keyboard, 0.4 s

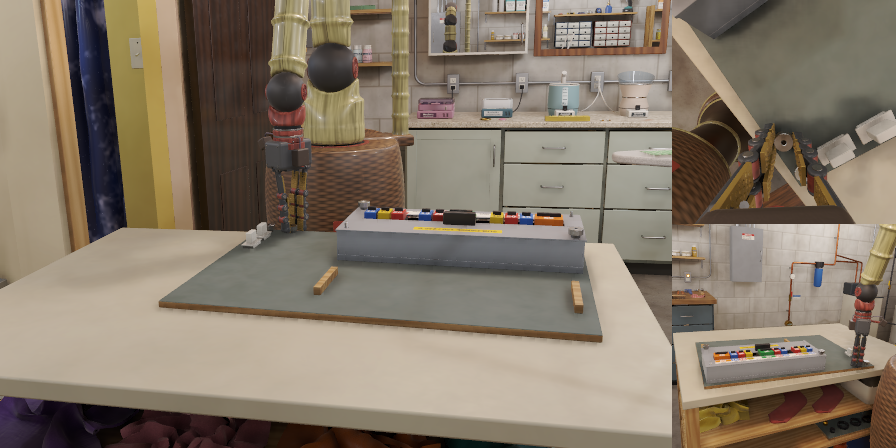R -106 374 1475, 0 100 0, -70 0 -71, 22. Camera 410, -1 25 97, 100 3 0

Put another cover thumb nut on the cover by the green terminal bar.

> d6 r44 s8 q2 x6
